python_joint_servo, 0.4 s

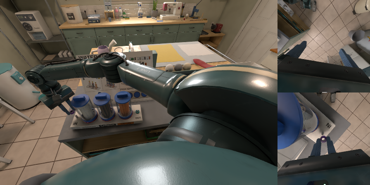R joints 83 1 -94 47 94 -90 32, 546 -24 962, -17 -3 -99, -22 98 1, 20. L joints 141 84 -111 111 -74 115 -150, 330 419 1206, 0 0 -100, 0 100 0, 110. Torso joints 473. Base. Head -45 46. Camera 86 -57 1402, 49 -49 -72, -71 -71 0
right.servo_j([1.451, 0.025, -1.647, 0.813, 1.638, -1.569, 0.565])
right.gripper.move(0.020)
left.servo_j([2.459, 1.471, -1.945, 1.943, -1.292, 2.011, -2.622])
left.gripper.move(0.110)
torso.move(0.473)
base.move(0.000, 0.000, 0.000)
head.move(-0.784, 0.798)

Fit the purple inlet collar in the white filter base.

right.servo_j([1.429, 0.064, -1.654, 0.895, 1.625, -1.551, 0.619])
right.gripper.move(0.015)
left.servo_j([2.459, 1.472, -1.945, 1.943, -1.292, 2.011, -2.623])
head.move(-0.782, 0.798)
